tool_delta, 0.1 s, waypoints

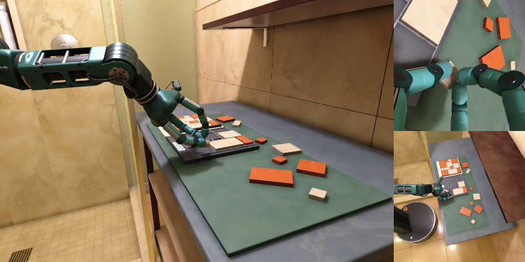R 5 192 547, 77 64 -2, 30 -39 -87, 11, tips 0 -18 153, 5 3 147, -14 8 152. Base. Camera 271, -1 31 95, 100 5 0

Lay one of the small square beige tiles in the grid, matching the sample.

R509430479524514478489t500507497i502502501m508495496 B500500500
